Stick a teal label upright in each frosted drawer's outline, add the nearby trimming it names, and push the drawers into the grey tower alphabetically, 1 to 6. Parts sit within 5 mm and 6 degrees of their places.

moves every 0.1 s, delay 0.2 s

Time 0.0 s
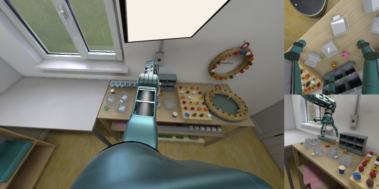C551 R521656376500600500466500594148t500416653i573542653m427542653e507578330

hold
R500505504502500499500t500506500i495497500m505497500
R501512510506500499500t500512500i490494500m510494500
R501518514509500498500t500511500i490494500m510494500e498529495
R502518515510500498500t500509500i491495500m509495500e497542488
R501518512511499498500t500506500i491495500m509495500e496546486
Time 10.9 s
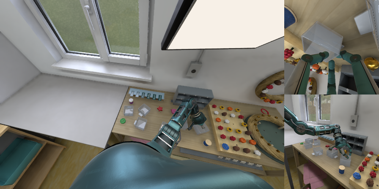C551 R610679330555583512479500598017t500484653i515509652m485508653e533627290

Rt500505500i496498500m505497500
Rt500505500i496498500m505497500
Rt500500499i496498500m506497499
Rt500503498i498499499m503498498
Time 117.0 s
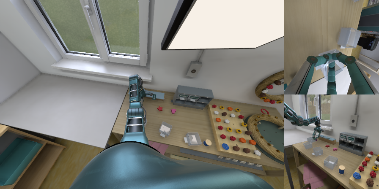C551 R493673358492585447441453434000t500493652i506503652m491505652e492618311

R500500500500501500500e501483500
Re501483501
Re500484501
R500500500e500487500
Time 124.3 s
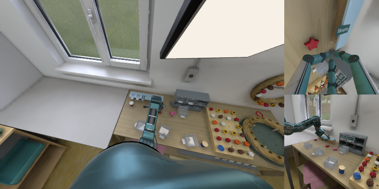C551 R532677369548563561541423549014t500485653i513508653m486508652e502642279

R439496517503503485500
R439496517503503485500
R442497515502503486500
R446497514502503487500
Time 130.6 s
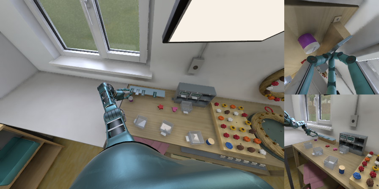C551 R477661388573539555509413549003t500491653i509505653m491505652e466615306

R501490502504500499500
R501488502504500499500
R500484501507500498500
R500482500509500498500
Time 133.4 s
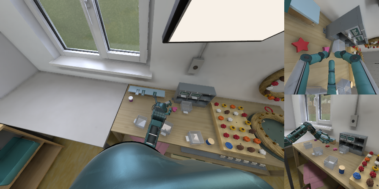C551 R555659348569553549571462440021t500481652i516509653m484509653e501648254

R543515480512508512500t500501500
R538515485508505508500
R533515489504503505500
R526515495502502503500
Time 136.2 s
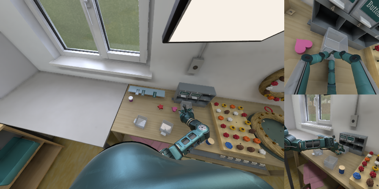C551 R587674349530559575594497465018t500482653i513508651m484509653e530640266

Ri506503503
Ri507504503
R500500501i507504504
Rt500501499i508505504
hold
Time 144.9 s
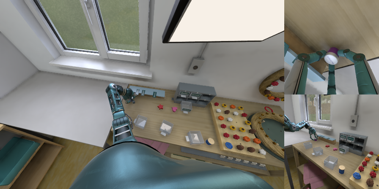C551 R475674382513594532402517491037t500474652i524514652m477513652e475625301

Ri488493495
hold
Rt500506498i492495497m507496498
hold
hold
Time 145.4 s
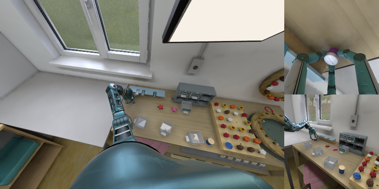C551 R475674382513594532402517491035t500475652i523513652m478513651e475625301

R500492496
R502483491
R513480485
R527481481499499500500
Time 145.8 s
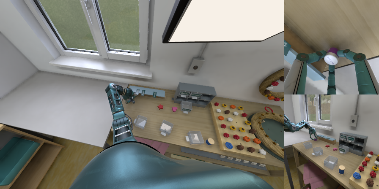C551 R475671380513594532402517491035t500475652i523513652m478513652e475627299

R542485479499498500500t500507498i491494497m508495497
R552489480500497500500t500508497i489493496m510494496
R557491482500497500500t500509497i488492495m511493495
R558491484500497500500t500508497i490493495m509494496
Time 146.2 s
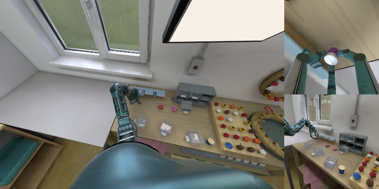C551 R491664372512594532402516488035t500475652i523513652m478513652e484635292

R558491485500497499500t500507498i491494496m508495497
R558491485500497499500i492494496m507496497
R558491485500497500500i492494496
R558491485500497500500i492494496
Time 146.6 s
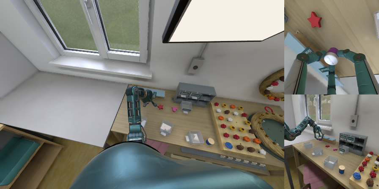C551 R516660366510594532403517483035t500475652i523513652m478513652e495639285

R558491485500497499500
R558491485500496499500
R557491485500496500500
R558490485500497500500
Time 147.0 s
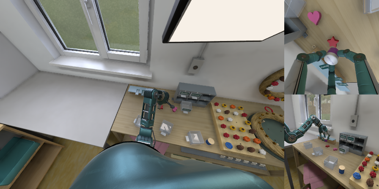C551 R541657359509594532404516478035t500475652i523513652m478513652e506640282

R558490485500497499500
R558491485500497499500i492494496m507495497
R557492485500497500500i492494496m507495497
R555492488i492494496m507495497
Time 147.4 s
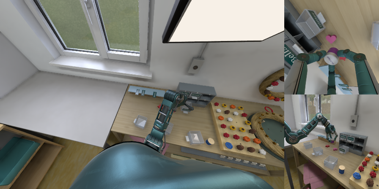C551 R566653353507594533405516473035t500475652i523513652m478513652e518638282

R549495497501499499500i492494496m507495497
R541500508t500507497i491493496m508495497
R526510517i491493497
R511518522t500508497i490492496m509494496
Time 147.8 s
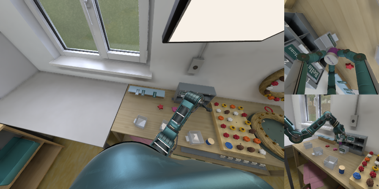C551 R587651352506594533406517471035t500475652i523513652m478513652e529633284

R502522518t500509496i489492495m510493495
R500520512t500510496i488491494m511493495
R500516506t500508497i490492496m509494497
R500512504500500500500t500506498i492493497m506495498
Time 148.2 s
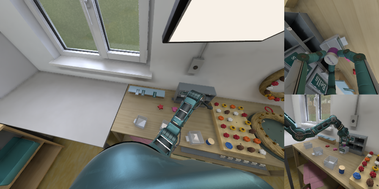C551 R591659359507594533406517471034t500475652i523513652m478513651e531631287

Ri492493497m506495498
Ri492493496m507495497
Ri492493496m507495497
Ri492493496m507495497
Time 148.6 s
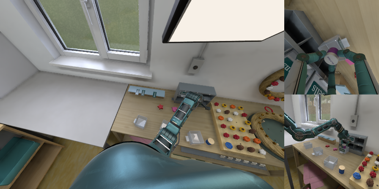C551 R591662360506594533406517471035t500475652i523513652m478513652e530631287

R500500500t500505498i494495497m505496498
Rt500502499i498498499m502499499
Rt500499500i501500500m499500500
Rt500499500i501501500m499501500
Rt500498500i502501500m498501500
Rt500498500i502501500m498501500
Rt500497500i502501500m498501500
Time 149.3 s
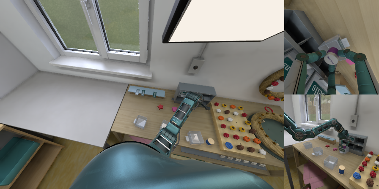C551 R591662360506594533406517471038t500473652i524514652m476514652e530631287

Rt500497500i502501500m498501500
Rm498501500
hold
hold
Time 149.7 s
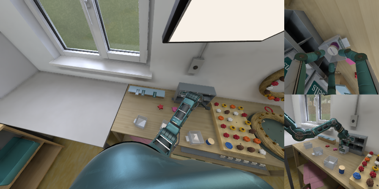C551 R591662360506594533406517471044t500470652i527515652m474515652e530631287

Rt500499500
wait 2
R497493495501502500500t500505500i495497500m504497500
R494486490502504501500t500511500i490494500m509495500
R490485491506511504500t500511500i490494500m510494500
R486489496511517507500t500511500i491495500m510495500
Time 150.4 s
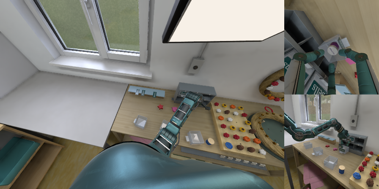C551 R590660358507594534405517473042t500471652i525514653m475515652e529632286

R483499499512520509500t500503499i495497498m504497498
R483507500512520508500t500501500i498499500m501499500
R487512500510517507500t500501500i499499500m501499500
R491513500508514505500t500505499i494497498m506497498
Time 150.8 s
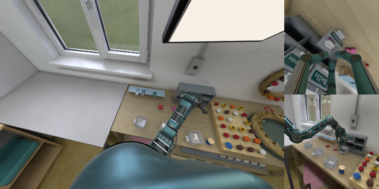C551 R584657357508589546400509499019t500482652i515509652m485509652e524636282

R494512500506510504500t500501500i499499500m501500500
R494511500504506503500t500501500i498499499m502499499
R497507500t500504498i494497497m505497497
R499502500500501500500t500501500i499500500m501500500
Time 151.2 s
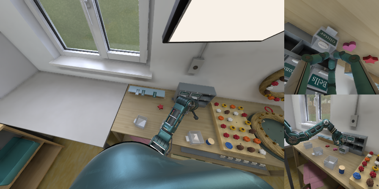C551 R580662357511583554402501518014t500484651i512507651m487508651e520639279

R500500500t500503499i495497498m504497499
Rt500506498i492496496m507496497
R500501501t500498501i504502502m497502502
R500508503t500496502
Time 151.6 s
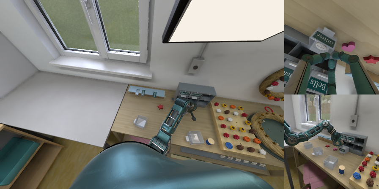C551 R580663357511583554402500520007t500486651i509505650m490506650e520639279

R501515506501500501500
R501517506
R501513505
R500507503
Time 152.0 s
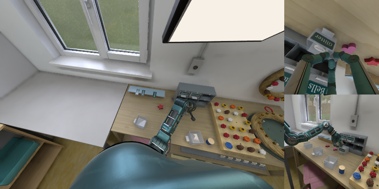C551 R580668359510583555402499520014t500484652i513507652m487508652e520639279

hold
R500500500
hold
Rt500503500i498499500m502499500
Rt500505500i496498500m504498500
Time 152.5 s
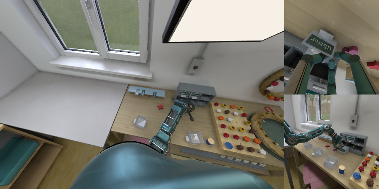C551 R580670360510583555402499520015t500484652i513508652m486508652e520639279

hold
Rt500505500i496498500m504498500
Rt500503500i496498500m504498500
Rt500500499i496497500m504498500
Ri500500499m505497500
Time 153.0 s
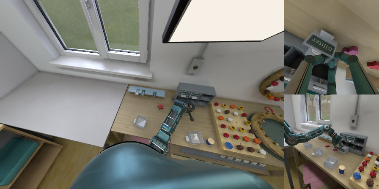C551 R580670360510583555402499520007t500488653i510506653m490506653e520639279

Rt500500499m506497499
Rt500507497i493496496m506496496
Rt500516493i482489489m516491488
Rt500523487i473484480m525486478
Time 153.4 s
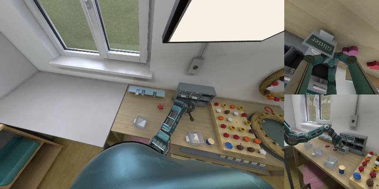C551 R580670360510583555402499520005t500487653i509505652m493504653e520639279

Rt500524486i473485479m527485477
R500498499
R502493493
R505486487
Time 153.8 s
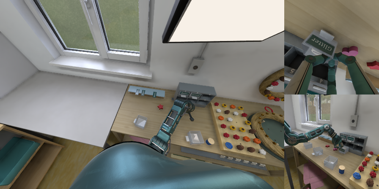C551 R580670360510583555402499520000t500490652i506503651m494503651e520639279

R514478483501499499500i474485479
R524472482502499499500
R533469483503500499500
R537468485504500499500
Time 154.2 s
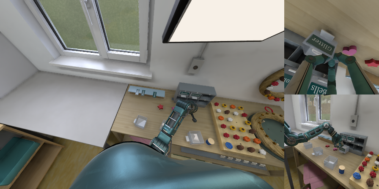C551 R584664354511582556402500519000t500490652i506503651m494503651e523639277

R536471488504500499500
R533474492503500498500
R527478497502500499500
R522481500502500499500
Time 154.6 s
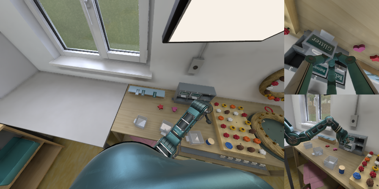C551 R597652349511579560402500519000t500490652i506503651m494503651e530635278

R516487504
R511492506
R505495505
hold
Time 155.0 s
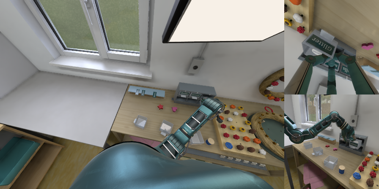C551 R607644349512578562402501519000t500490652i506503651m494503651e538630280

hold
hold
R500501501501501499500
R500502503502502498500
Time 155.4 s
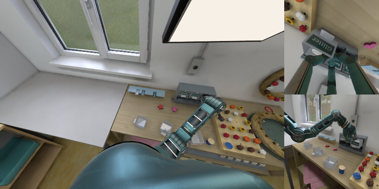C551 R609643350512578562402501519000t500490652i506503651m494503651e539629281

R500503504502502497500
R500501505
R501500505
R502500505500501500500
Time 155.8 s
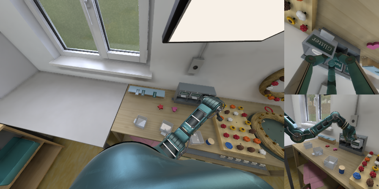C551 R609644352516576563402503521000t500490652i506503651m494503651e538630281

R501500504
R501500505
R500501505
R500500505499500500500
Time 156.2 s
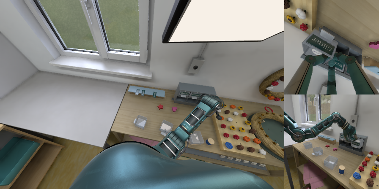C551 R610644354516576563402503522000t500490652i506503651m494503651e538629282

R501498505498500500500
R501497505497500500500
R501497505497500501500
R501497506497500501500
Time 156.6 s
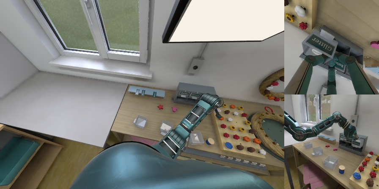C551 R610644356516577562402503522000t500490652i506503651m494503651e539628284

R501498506497500500500
R501498506497500500500
R501499505497500500500
R501498505498500500500
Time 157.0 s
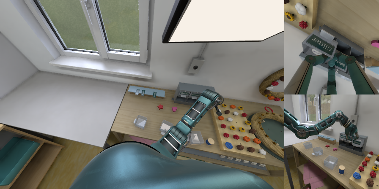C551 R610644359515580557402503522000t500490652i506503651m494503651e540624288

R501499505498500501500
R501498506498500501500
hold
hold
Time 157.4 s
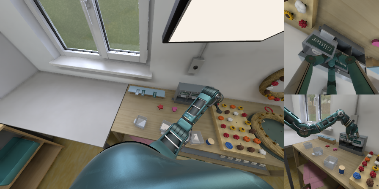C551 R611643361514582555402503521000t500490652i506503651m494503651e541622290

R500500500
hold
Rt500522486i475486480m524486479
Rt500511495i487493492m513493492
Rt500499500i499500500m500500501
Ri501500500m499500500
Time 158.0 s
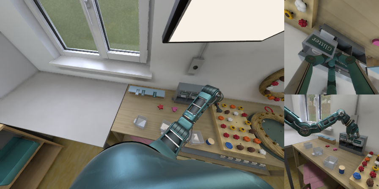C551 R611643362514583555402503521000t500490652i506503651m494503651e542621291

Rt500499499i501501499m499501499
Rt500499499i501501499m499501499
Rt500499499i502501499m498501499
hold
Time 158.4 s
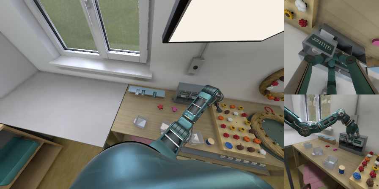C551 R611643362514582555402503521004t500487653i507504651m493504652e542621291

Rt500499500i501501500
R499495498
R499487495t500501500
R502485486500496497500i502501501m498501501
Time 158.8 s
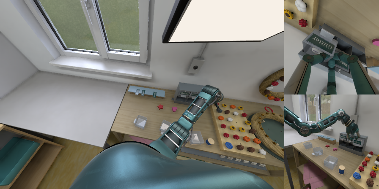C551 R611643361514582555402503521007t500485652i509505651m491505651e542621291

R505487477500489493500t500501500m497502501
R508495470500484490500i503501501
R510500468500481488500i502501501
R510510474500480487500
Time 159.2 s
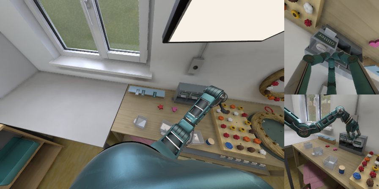C551 R612637354514582556401510511009t500486652i510506651m489506652e543624284

R510520484500481488500
R509524493500485491500
R507522498500491494500
R505514500500496497500t500499500
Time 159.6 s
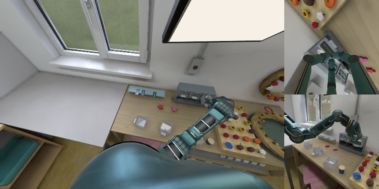C551 R616641346513579559404525487011t500486652i512507652m488507652e542629277

R502506500
R500501500
hold
hold
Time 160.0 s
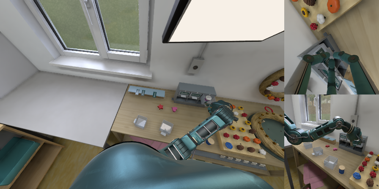C551 R618648345512579560407530478012t500485652i512507652m488507652e542630274

R500499503500500499500
R501499508
R502498513
R503498516500499500500
R503498516
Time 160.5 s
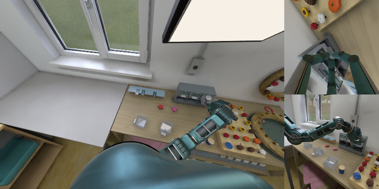C551 R619647347512579560407531479012t500485652i512507652m488507652e543629276

R503498516
R503499515
R502500514
R502500512
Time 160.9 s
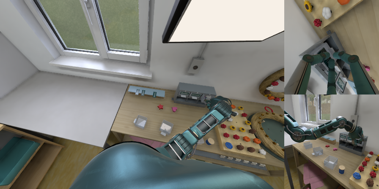C551 R620647354512579560408531478012t500485652i512507652m488507652e545625280

R502500511
R502499509
R501499507
R501500506
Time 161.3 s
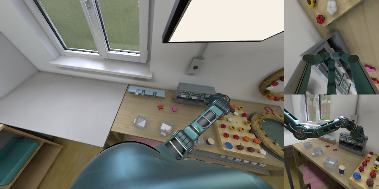C551 R621647359512579560408531478012t500485652i512507652m488507652e546623282

R501500504
R501499503
Rt500499501
hold
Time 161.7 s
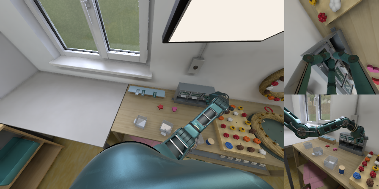C551 R621647361512579560408531478011t500487651i512507652m488507652e547622284

Rt500498502
Rt500496502i501501500m498501501
R498499496t500489502i506504500m492504501
R495497488t500486502i507504501m489506501
R487497480500501500500t500488500i506504500m492504500
